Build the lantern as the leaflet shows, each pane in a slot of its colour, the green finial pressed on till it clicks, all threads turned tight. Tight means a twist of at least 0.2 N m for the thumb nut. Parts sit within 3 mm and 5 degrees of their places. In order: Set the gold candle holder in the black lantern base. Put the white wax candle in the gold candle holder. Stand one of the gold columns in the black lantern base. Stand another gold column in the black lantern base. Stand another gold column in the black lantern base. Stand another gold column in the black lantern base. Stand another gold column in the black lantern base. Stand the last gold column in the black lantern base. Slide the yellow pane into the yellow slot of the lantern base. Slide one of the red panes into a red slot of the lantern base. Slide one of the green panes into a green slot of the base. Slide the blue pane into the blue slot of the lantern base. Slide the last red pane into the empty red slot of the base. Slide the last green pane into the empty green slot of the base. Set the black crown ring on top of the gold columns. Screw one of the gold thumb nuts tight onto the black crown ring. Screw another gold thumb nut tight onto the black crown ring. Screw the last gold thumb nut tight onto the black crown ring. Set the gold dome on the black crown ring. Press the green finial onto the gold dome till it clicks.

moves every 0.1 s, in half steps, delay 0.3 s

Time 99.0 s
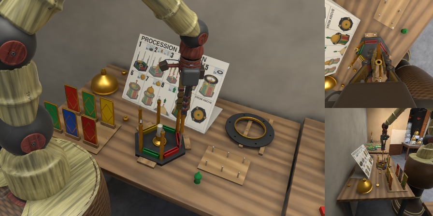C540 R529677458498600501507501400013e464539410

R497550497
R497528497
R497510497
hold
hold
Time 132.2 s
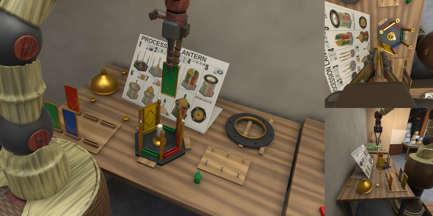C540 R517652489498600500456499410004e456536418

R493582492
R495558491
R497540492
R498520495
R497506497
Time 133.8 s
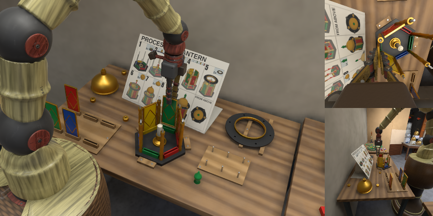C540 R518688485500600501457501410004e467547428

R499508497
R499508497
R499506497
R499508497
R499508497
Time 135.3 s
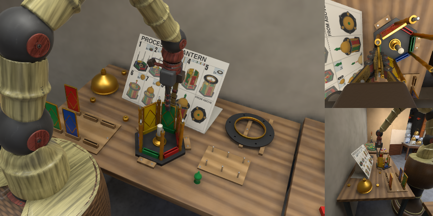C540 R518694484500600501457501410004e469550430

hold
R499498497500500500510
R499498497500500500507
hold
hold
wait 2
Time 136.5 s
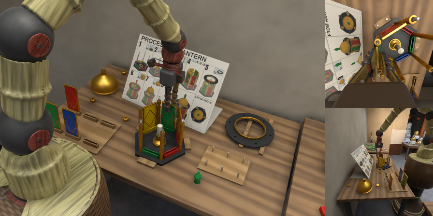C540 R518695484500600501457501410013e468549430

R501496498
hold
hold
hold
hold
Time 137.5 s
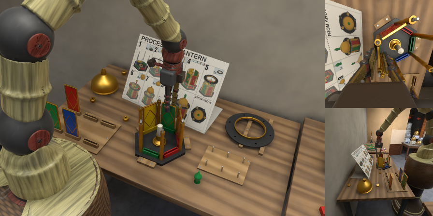C540 R518694484500600501457500410020e469549430

R414450487
R388484486
R375504484
R373508484499502502500
R373508484
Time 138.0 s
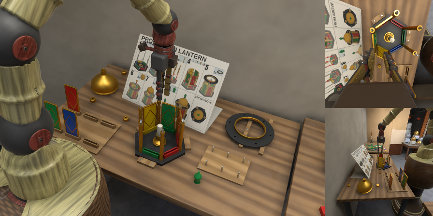C540 R507677482501600501457501410028e456539420

R376506483
R377508481499500502500
R374508482
R374508482
R376508483
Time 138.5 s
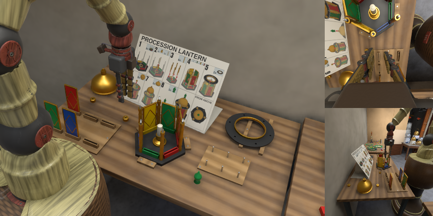C540 R473679479501600500456501410028e441535413

R378508484501502503500
R384510484
R412514486
R445518490
R474512495
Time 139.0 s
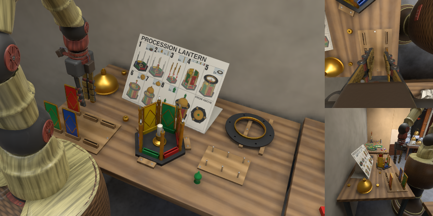C540 R439682475502600500455501410028e430533408

hold
hold
R502498496499500502500
hold
hold
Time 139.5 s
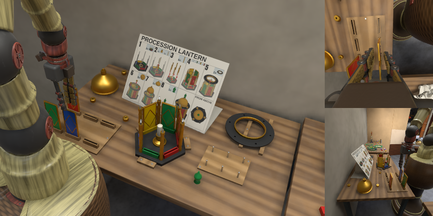C540 R425686474501600500455501411028e426534409

R499522497497498503500
R499546497494496504500
R500548500
R500532500499500502500
R500516496
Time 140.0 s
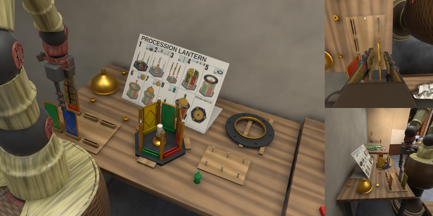C540 R425688473500600499456499410028e426535412

hold
hold
R501496498500500500472
hold
hold
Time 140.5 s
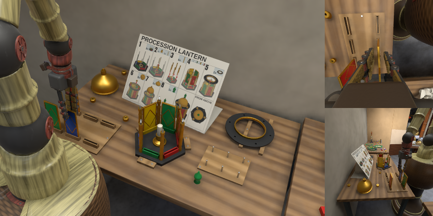C540 R425696474498600496456496410028e426539420

hold
R500496496
hold
hold
hold
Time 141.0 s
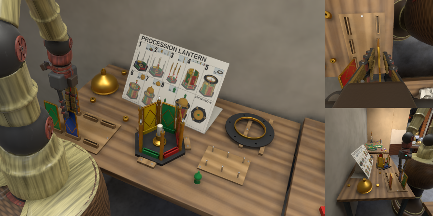C540 R425696474498600496456496410019e426539420

hold
hold
hold
hold
hold
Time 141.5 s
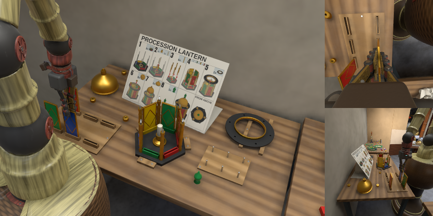C540 R425696474498600496456496410005e426539420

hold
R501476498
R507454499500502500500
R536444494500514500500
R570448490500528500500
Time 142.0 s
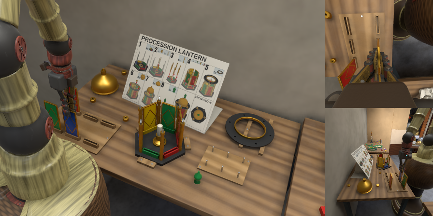C540 R425696473498600496456496410004e426539420

R598458488501542498500
R612470486502554496500
R616476483500562496500
R616476483500568496500
R618478484500568496500
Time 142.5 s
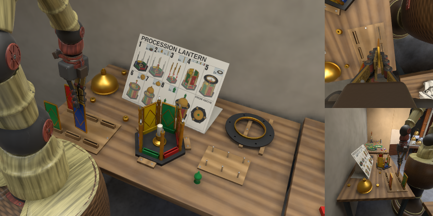C540 R438684472497600498440496420004e431534409

R618480482498564495500
R620482483498558495500
R612490486500548496500
R576516489500530496500
R538542493499514497500
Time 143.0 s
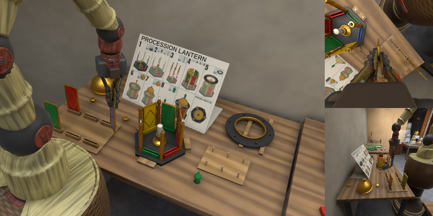C540 R466679468497600500407497463004e438532406

R515548496
R505538498
R502520496501500498500
hold
hold
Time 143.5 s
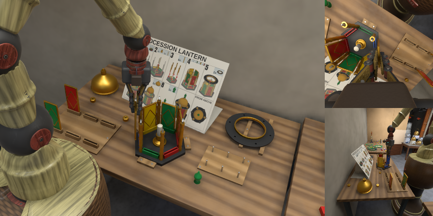C540 R487684466498600500400498493004e448536412

hold
hold
R504498500
R510500498501500498500
R512500499502500496500
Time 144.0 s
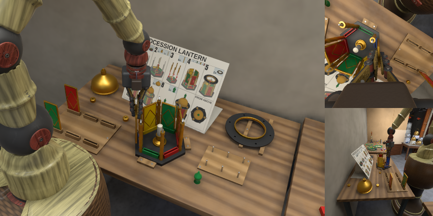C540 R488687466499600500400499493004e449537413

R512500499
R510502498
R508504497
R507504499
R505504498
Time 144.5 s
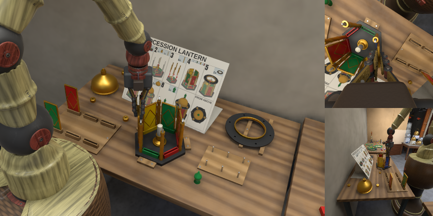C540 R490688466500600501400500493004e449537414

R502506496
R499508497
R499508497
R499508497
R499508497
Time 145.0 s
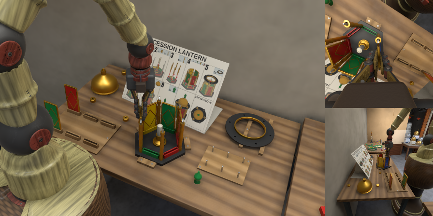C540 R492690466500600500400500493004e451538415

R499508497
R499508497
R501508498
R501508498
R499508497
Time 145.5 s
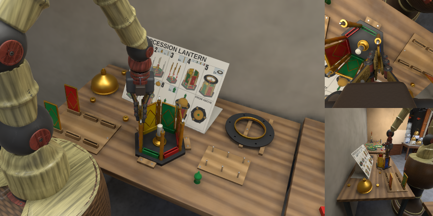C540 R491693466501600500400501493004e452540417

R500506496
R499498497
hold
hold
hold
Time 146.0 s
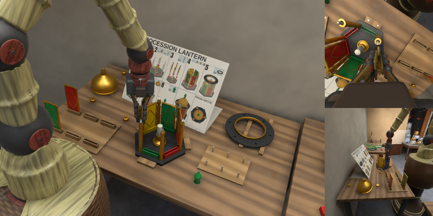C540 R491695466501600500400501493004e453541418

hold
hold
R500498496500500500510
R500498496500500500507
hold
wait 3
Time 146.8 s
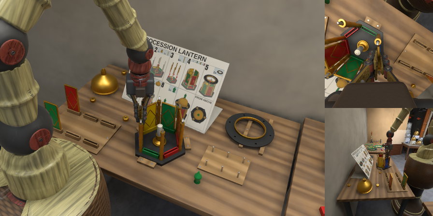C540 R491695466501600500400501493004e453540418

hold
R501496498
hold
hold
R501496498500500500507
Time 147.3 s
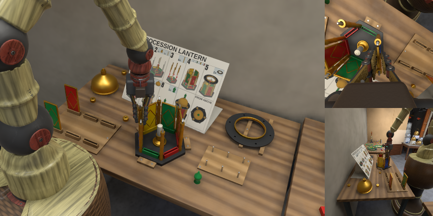C540 R491695466501600500400501493013e453541418

hold
hold
R499498497
hold
hold
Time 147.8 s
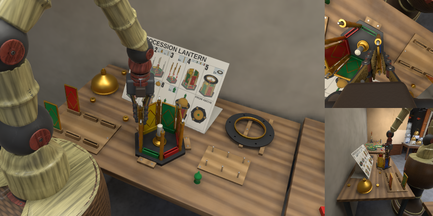C540 R491694466501600500400501493013e453540418

hold
hold
hold
hold
hold
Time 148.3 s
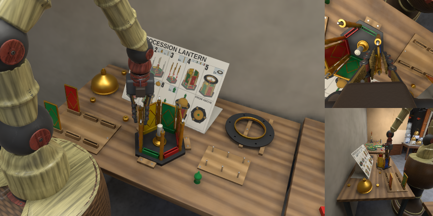C540 R491695466501600500400501493020e453540418

hold
hold
hold
hold
hold
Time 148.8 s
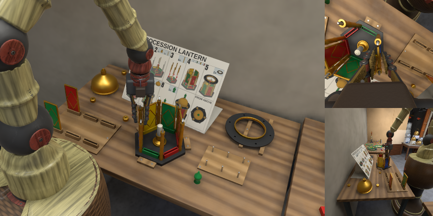C540 R491695466501600500400501493020e453540418

hold
R501472498
R496446500
R478432510500494500500
R454436523500486500508
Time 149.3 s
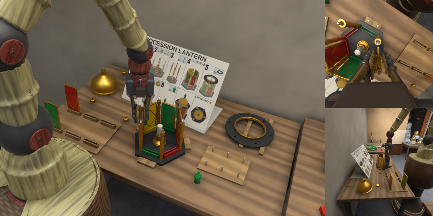C540 R491694466500600500400500493020e453540418

R431460541500476500500
R410488551499468502500
R403502557499460502500
R403502559501456503500
R402502556501452503500
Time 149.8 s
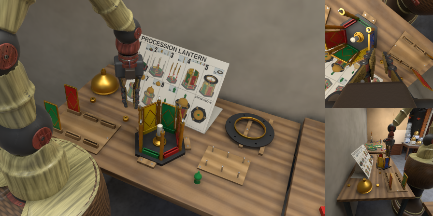C540 R480681473501600500402501480020e444535411

R401500553501450503500
R401502553501450503500
R402502556501450503500
R402504556501452503500
R403502557501456503500
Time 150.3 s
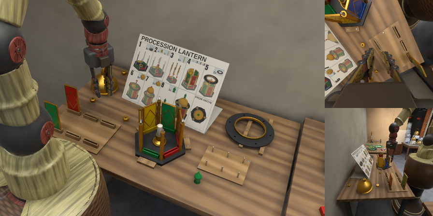C540 R456681487501600500417501444028e436536419

R404502555501462503500
R410504551501468503500
R433512535501478503500
R460516519503490503500
R485510509503496503500
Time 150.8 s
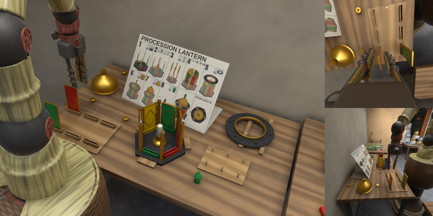C540 R427683505502600500449501414028e427539429

R497502501501498503500
hold
hold
R499522497497500503500
R499546497494500504500
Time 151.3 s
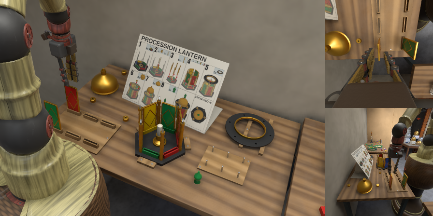C540 R419685509500600500456500410028e423542435

R500550500
R500534500499500502500
R500514496
R501500494
hold
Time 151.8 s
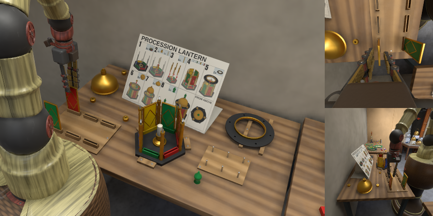C540 R419695510498600497456496410028e424547441

R501496498500500500472
hold
hold
hold
hold
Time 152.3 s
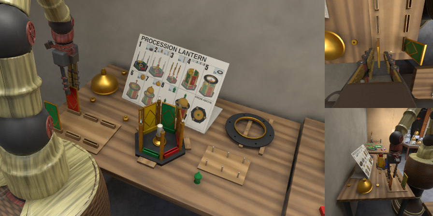C540 R419696510498600497456496410028e424548443

hold
hold
hold
hold
hold
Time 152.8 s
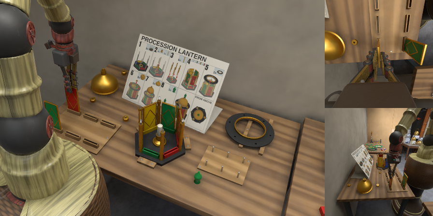C540 R419696510498600497456496410006e424548443

hold
hold
hold
hold
R501474498
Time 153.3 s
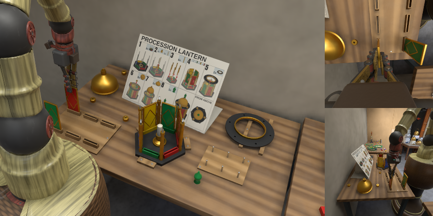C540 R419696510498600497456496410005e424548443

R503450497
R519424487500494500500
R540414474501488498500
R565414464500484500500
R582426450500480500500
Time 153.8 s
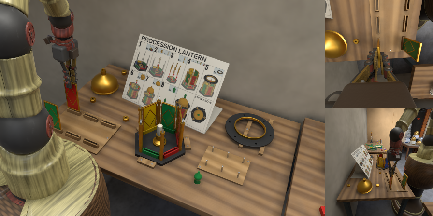C540 R419691510498600497456496410004e424545440

R594438444498476499500
R597444443499474497500
R597450441499472497500
R599454438499470497500
R601456438499470497500
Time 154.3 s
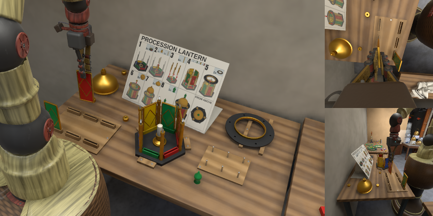C540 R440669498498600498474497403004e430535421

R601458438499468497500
R602460437499468497500
R602462437498468499500
R604462437498466499500
R604464437501466498500
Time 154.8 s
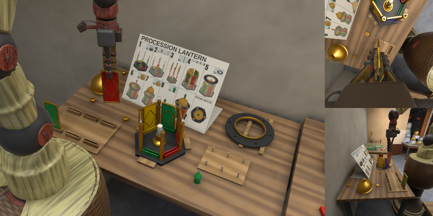C540 R466658482499600499502499400004e434530404

R604464437501468498500
R603464435499470497500
R604468436499472497500
R606478437499474497500
R604504437499476497500
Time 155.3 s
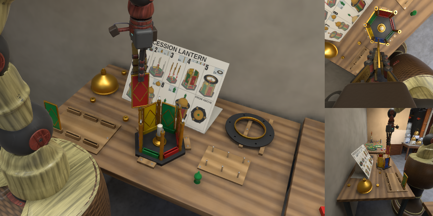C540 R494648465499600500532500405004e436528396

R593534441498478499500
R565572459498482499500
R535602476499486497500
R511618490
R499618497
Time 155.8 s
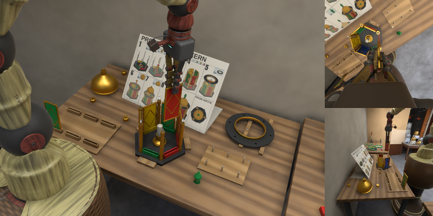C540 R520650449499600500552501415004e445529397

R494602499
R493580501
R492558503
R494540504
R495520502
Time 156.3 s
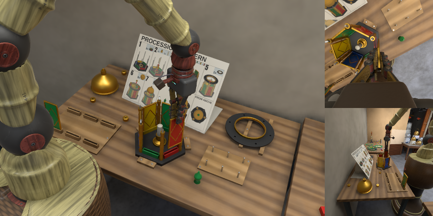C540 R523680448500600499556500417004e460537406

hold
hold
hold
hold
hold
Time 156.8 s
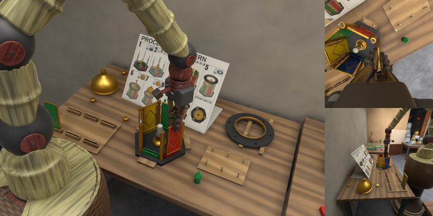C540 R522687449500600500556500417004e464540410

hold
R498498499
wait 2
R498496499
hold
R497496501
R495498506
R494500508
R492500507
R492500507
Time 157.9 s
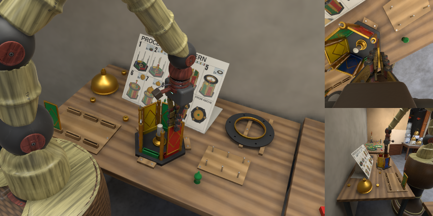C540 R522687449500600500556500417004e464540410

R493502506
R496504505502498501500
R497504503
R498506499
R499508497
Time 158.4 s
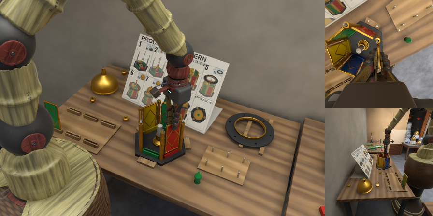C540 R521688452500600500556499417004e464541411

R499508497
R498508499
R498508499
R498508499
R498508499
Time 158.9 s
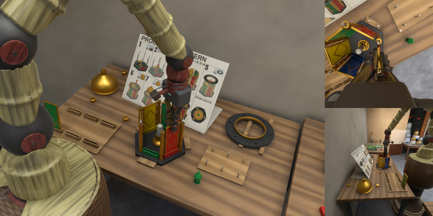C540 R520691452500600500556500417004e466542412

R498508499
R498508499
R498508499
R498496499
hold
